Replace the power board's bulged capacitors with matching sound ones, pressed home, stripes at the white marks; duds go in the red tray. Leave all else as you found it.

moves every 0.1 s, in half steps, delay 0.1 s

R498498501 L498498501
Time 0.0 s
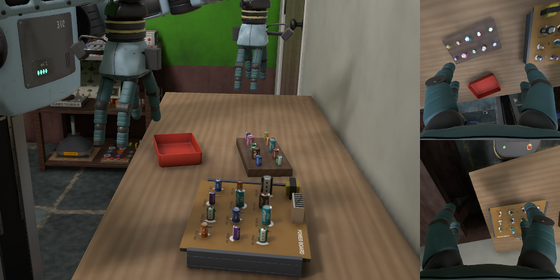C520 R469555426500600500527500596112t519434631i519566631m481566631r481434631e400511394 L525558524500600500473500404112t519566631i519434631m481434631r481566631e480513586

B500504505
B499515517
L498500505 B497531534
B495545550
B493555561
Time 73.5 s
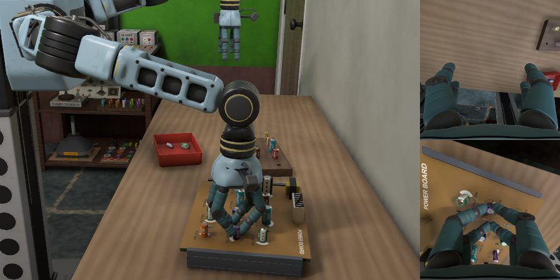C520 R512602431499600497403499478004t518490629i519510630m481505629r481495628e440528448 L515558620500600500508500400112t519566631i519434631m481434631r481566631e452514661

R498494500
R496494503
R496494503
Rt500524486i500462472m500468475r500531475
Rt500519490i500468479m500474481r500526482
Rt500522488i500464475m500470478r500529478
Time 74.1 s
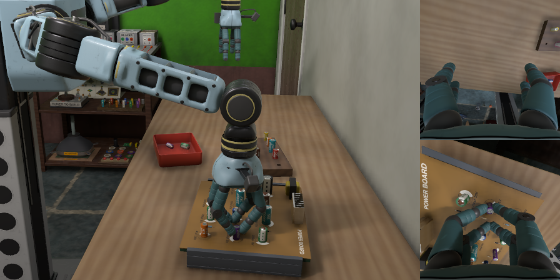C520 R512602431498600499403498478004t518490629i519510630m481505629r481495628e440528447 L516558620500600500508500400112t519566631i519434631m481434631r481566631e452513662

Rt501525486i500461471m500467474r500532475
Rt500520489i500468479m500473481r500527481
Rt500507497i500488495m500490495r500510495
R498498502t500499500i500501500m500501500r500499500
Rt500497500i500503500m500503500r500497500
Rt500496500i500504500m500504500r500496500
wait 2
Ri500502500m500506501r500494501
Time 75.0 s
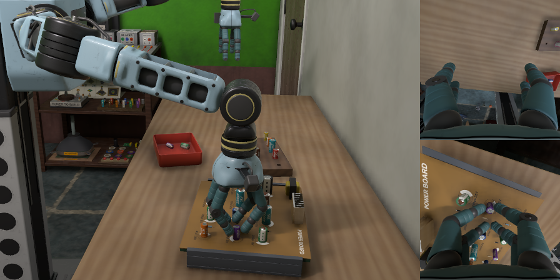C520 R512602431498600499403498478013t518485629i519515631m481509629r481491629e440528447 L515558620500600500508500400112t519566631i519434631m481434631r481566631e452513662

Rt500499501i500502500m500507501r500493501
Rt500498501i500502500m500507501r500493501
Ri500502500m500505501r500495501
Rr500497501
Rt500499501
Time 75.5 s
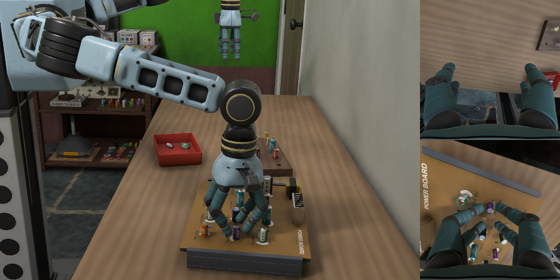C520 R512602431498600499403498478018t518483630i519517631m481517630r481483630e440528447 L515558620500600500508500400112t519566631i519434631m481434631r481566631e452513662

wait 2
R496478503
R497456505
R500434522500504498500
R501430546500506500500t500498500i500503500m500503500r500497500
R507442584500512500500
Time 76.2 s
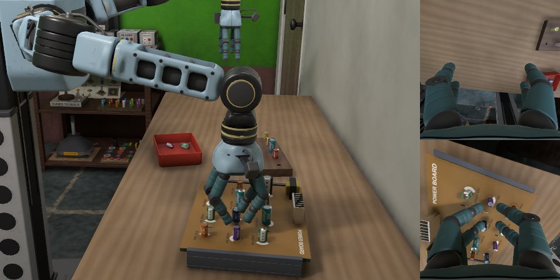C520 R512595433499600499402499479020t518482631i519518631m481518631r481482631e438527447 L515558620500600500508500400112t519566631i519434631m481434631r481566631e452513662

R512464614502516500500i500502500
R515488631502518498500
R513506630502518498500e525488514
R508516604502514500500
R505522572
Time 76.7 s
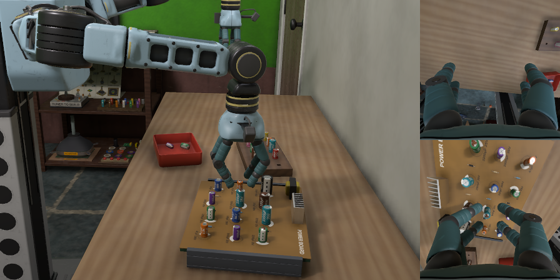C520 R515589454500600499401500489024t518480631i519520631m481520631r481480631e439524447 L515558620500600500508500400112t519566631i519434631m481434631r481566631e452513662

R502518538502504500500
hold
hold
R496500503
hold
hold
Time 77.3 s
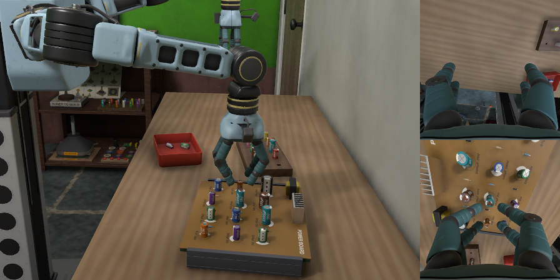C520 R516593463500600500400500493024t518480631i519520631m481520631r481479631e442524449 L515558620500600500508500400112t519566631i519434631m481434631r481566631e452513662

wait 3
R498512500
R498524500
R498534502
R500532502
R498522500
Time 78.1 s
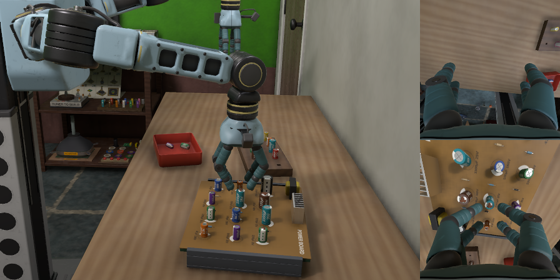C520 R516596463500600500400500493024t518480631i519520631m481520631r481479631e442525449 L515558620500600500508500400112t519566631i519434631m481434631r481566631e452513662

R498510500
hold
Rt500506500i500495500m500496500r500504500
hold
Rt500506500m500496500r500504500
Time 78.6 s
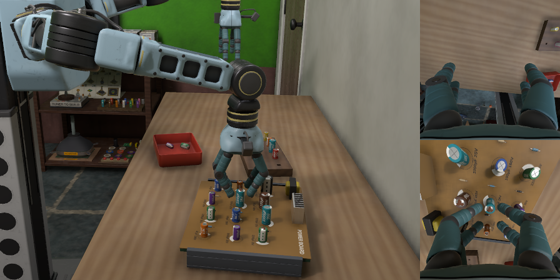C520 R516599463500600500400500493024t518480631i519520631m481520631r481480631e443526449 L515558620500600500508500400112t519566631i519434631m481434631r481566631e452513662

Rt500504500i500495500m500496500r500504500
Rt500500499m500496500r500504500
Rt500502499i500499500m500499500r500501500
Rt500514494i500481492m500483493r500517493
Rt500525487i500467480m500469481r500531481
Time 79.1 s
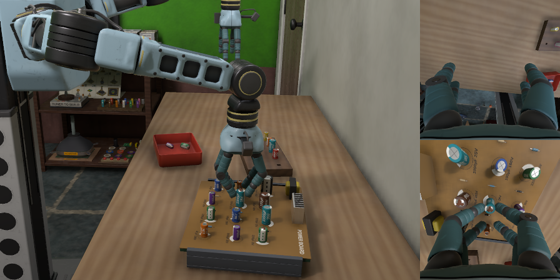C520 R516599463500600500400500493014t518485631i519515632m481515631r481485631e443526449 L515558620500600500508500400112t519566631i519434631m481434631r481566631e452513662

Rt500528484i500462474m500465476r500535476
Rt500524487i500466478m500477484r500523484
Rt500522489i500468480m500480487r500520487
Rt500521489i500470481m500481488r500519488
Rt500520490i500470483m500482489r500518489
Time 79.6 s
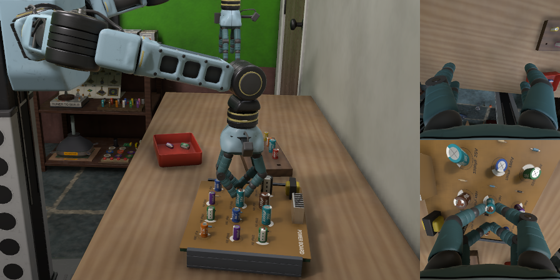C520 R516599463500600500400500493010t518487630i519514631m481505627r481495627e443526449 L516558620500600500508500400112t519566631i519434631m481434631r481566631e452513662

Ri500471483m500483489
Rt501519491m500483490r500517490
R496490503i500472484
R496480503
R498464502t500519491
R498444502m500484490r500516490
R494422511502502500500
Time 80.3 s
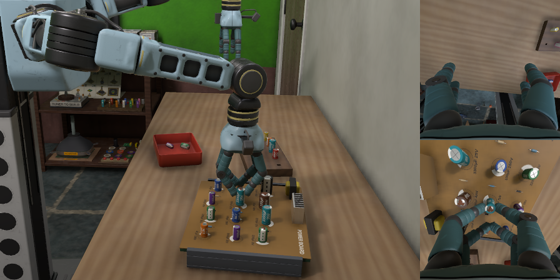C520 R516598463500600500400500492011t519487631i519514631m481505627r481495627e442525449 L516558620500600501508501400112t519566631i519434631m481434631r481566631e452513662

R486416529506502501500t500518492i500473485m500485491r500515491
R477426556512502502500
R464446593518504501500
R450468621525504502500e485496492
R443480637529504502500e485498492
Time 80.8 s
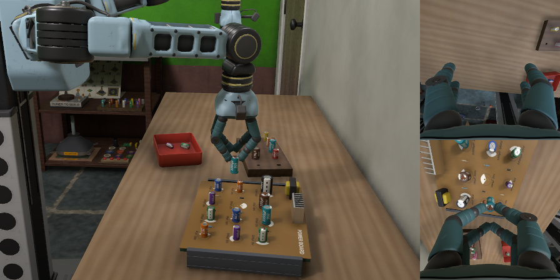C520 R513582473500600507400501495011t519487631i519514631m481505627r481495627e439523447 L516558620500600500508500400112t519566631i519434631m481434631r481566631e452513662

R439486639531504503500e487496494
R439488641533506503500
R439492641533506503500
R441494641533506501500
R441498641533504501500
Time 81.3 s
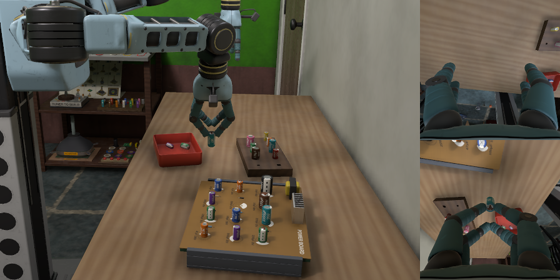C520 R501579502500596528400500498011t519487631i519514631m481505627r481495627e436523446 L515558620500600500508500400112t519566631i519434631m481434631r481566631e452513662

R439502641533504501500t500517492m500485492r500515492
R439504639533504501500i501474485
R439506639533506501500i501474485e525498514
R443514628533506501500i501474485e527498516
R449530613529504502500
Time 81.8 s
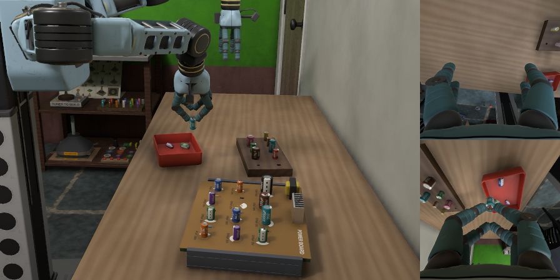C520 R489580532501588547400501502011t519487630i519514631m481505627r481495627e438523447 L515558620500600500508500400112t519566631i519434631m481434631r481566631e452513662

R463544583522502500500
R477554548
R489546520
R495530505
R496512501i501473485m500485491r500515491
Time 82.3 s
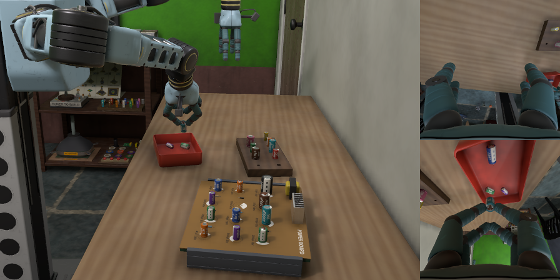C520 R484589545502582557400500503011t519487630i519514631m481505627r481495627e444525450 L516558620500600500508500400112t519566631i519434631m481434631r481566631e452513662

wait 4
Rt500518492i501473485
R498500500i501473485
Ri501473484
Ri501473484
Ri501473485
Ri501473485
Ri501473485
Ri501473485
R498502500i502473485
R498518500i502473484
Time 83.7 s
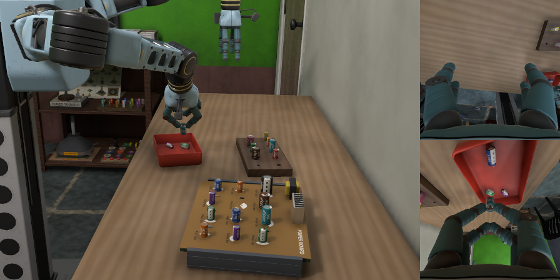C520 R484590545502582557400500503010t519487631i519514630m481505627r481495627e444525450 L515558620500600500508500400112t519566631i519434631m481434631r481566631e452513662

R498536502i502473484
R498554502i502473484
R498560502i502473484
R498554502i502472484m500484491r500516491
R498540502t500514494i501478489m500488493r500512493
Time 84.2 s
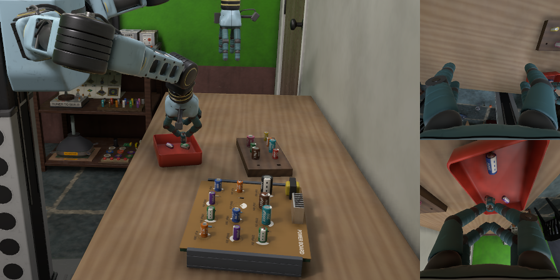C520 R484597545502582558400500503010t519487631i519514630m481505627r481495627e446527451 L515558620500600500508500400112t519566631i519434631m481434631r481566631e452513662

R498522500t500505498i501492497m500496498r500504498
Rt500499500i500501500m500501500r500499500
Rt500497500i500503500m500503500r500497500
Rt500495500i500505500m500505500r500495500
Rt500494500i500506500m500509502r500491502
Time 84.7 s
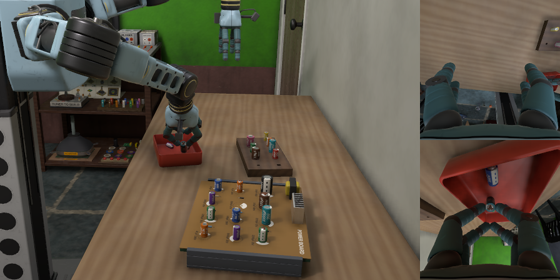C520 R484603545502582558400500503015t519485631i519516631m481507628r481493628e447529452 L515558620500600500508500400112t519566631i519434631m481434631r481566631e452513662

Ri500504500m500510503r500490503
Ri500501500m500509503r500491503
Rm500506502
hold
hold
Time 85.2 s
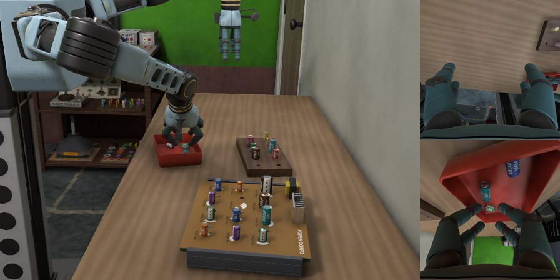C520 R484603545502582557400500503025t519479631i519521631m481517630r481483630e447529452 L515558620500600500508500400112t519566631i519434631m481434631r481566631e452513662

Rm500502500r500498500
R498492500
R498472500
R508452501500502500500
R536440500498506500500e507474507
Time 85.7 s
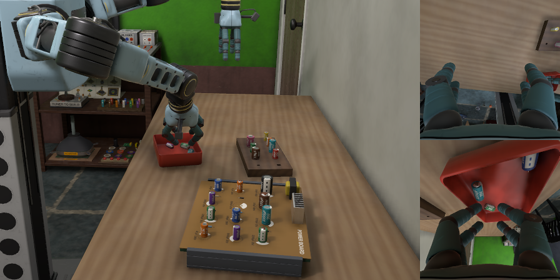C520 R484602545502582557400500503025t519479631i519520631m481520631r481480631e447529452 L515558620500600500508500400112t519566631i519434631m481434631r481566631e452513662

R571442499496512501500
R607458499494518501500
R632474499494522499500
R645486497494524499500
R649492496494524499500
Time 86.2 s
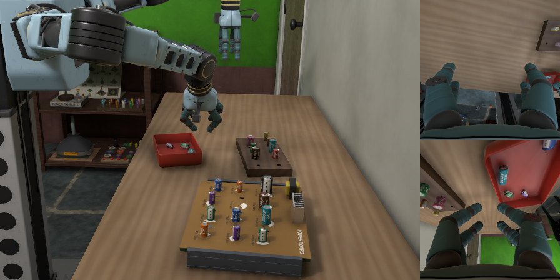C520 R499592545506583555401499512025t519479631i519520631m481521631r481479631e452524456 L515558620500600500508500400112t519566631i519434631m481434631r481566631e452513662

R649500496494524499500e562500573
R647506497494524499500
R643510497494524499500
R627514496496522499500
R595520497496518499500
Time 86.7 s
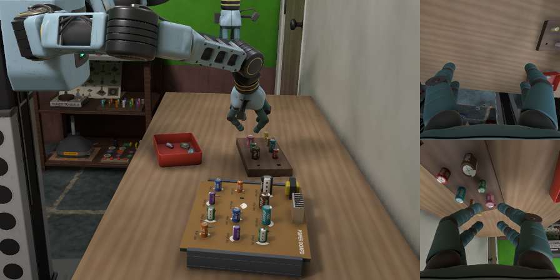C520 R531592544514586550404499528025t519479631i519520631m481521631r481479631e464525471 L515558620500600500508500400112t519566631i519434631m481434631r481566631e452513662

R561522498
R528516498498508498500
R510508498
hold
hold
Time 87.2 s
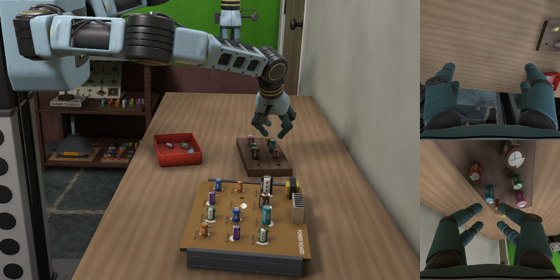C520 R544595544517587547407499536025t519479631i519520631m481521631r481479631e470529481 L515558620500600500508500400112t519566631i519434631m481434631r481566631e452513662

hold
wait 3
R496508499
R496520499
R496528499
R498526500
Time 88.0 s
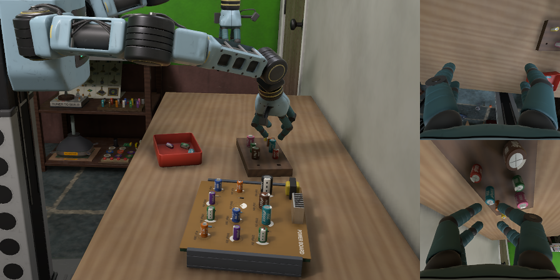C520 R544596544518587547407500536025t519479631i519520631m481521631r481479631e470530481 L515558620500600500508500400112t519566631i519434631m481434631r481566631e452513662

R498516500
hold
hold
Rt500504500i500496500m500496500r500504500
hold
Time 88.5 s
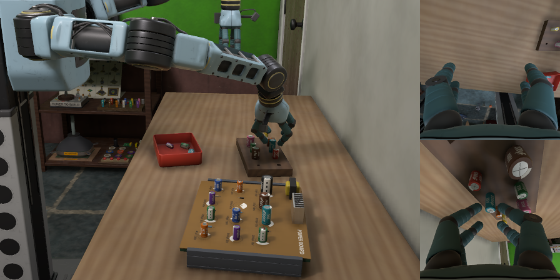C520 R544600544518587547407500536025t519479631i519520631m481521631r481479631e470531481 L515558620500600500508500400112t519566631i519434631m481434631r481566631e452513662

Rt500504500i500496500
Rt500504500i500496500m500496500r500504500
Rt500504500i500496500m500496500r500504500
Rt500504500i500496500
Rt500501500i500499500m500499500r500500501
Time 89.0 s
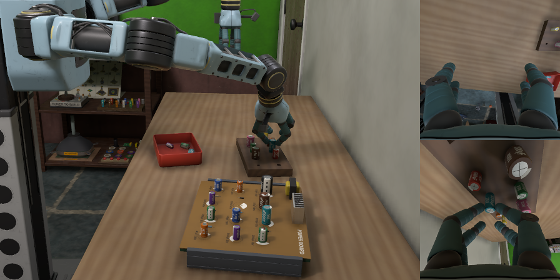C520 R544600544518587547407500536015t519485631i519516631m481516631r481484631e470531481 L515558620500600500508500400112t519566631i519434631m481434631r481566631e452513662

Rt500515493i500476489m500479490r500521490
R498500500t500527484i500460472m500462474r500538474
Rt500530481i500457466m500461470r500539469
Rt500527484i500459470m500471478r500530477
Rt500525486i500462473m500473480r500527480
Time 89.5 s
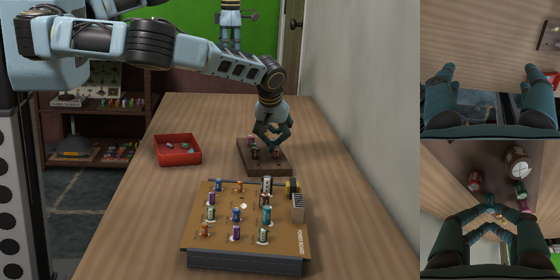C520 R544600544518587547407500536010t519488630i519514631m481504627r481495627e470532481 L515558620500600500508500400112t519566631i519434631m481434631r481566631e452513662

Rt500522489i500465477m500476484r500524484
Rt500516493i500472485m500484491r500517491
Rt500510496i500481491m500492496r500509496
R498488500t500510497i500482492m500493497r500507497
R498472500m500494497
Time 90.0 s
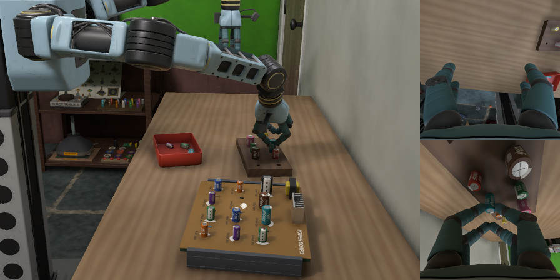C520 R544600544518587547407500536010t519487630i519514631m481505627r481494628e470532481 L515558620500600500508500400112t519566631i519434631m481434631r481566631e452513662

R498446500t500515494i500476488m500487493r500514492
R496420499t500516492i500475487m500485492r500515491
R491406483500510498500
R485410454500528500500t500516493r500514492
R477430417500550500500t500519491i500470483m500481488r500519488
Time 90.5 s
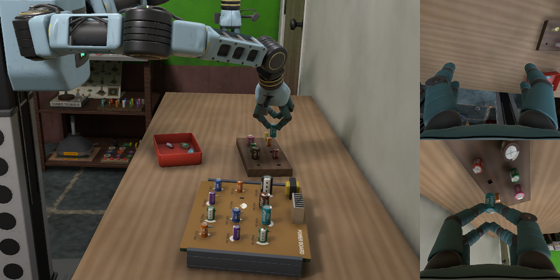C520 R544587542520587546408500539010t519487630i519514631m481505627r481494628e469526479 L516558620500600500508500400112t519566631i519434631m481434631r481566631e452513662

R467456382502572502500t500523489i500465478m500476484r500525484e431446408
R459476359502586502500t500526486i500461473m500472480r500529479
R454486349503594504500t500529483i500458468m500469475r500532475e410478405
R451492348503596504500t499531481i500455463m500466471r500534471e411506413
R451496346502598502500t499531480i500455462m500465470r500535470e412528421
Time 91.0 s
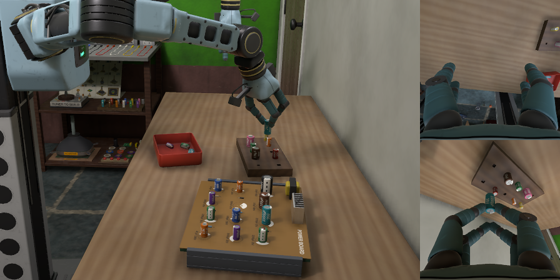C520 R538579520538586533436499577009t519488630i519513631m481505627r481495627e454516460 L515558620500600500508500400112t519566631i519434631m481434631r481566631e452513662

R453500343502598500500m500466470e414530433
R453502343502598500500t500530481i500456463m500467471r500534471e422536446
R451504344502598502500e426538455
R449506344502600500500
R447510344500598500500
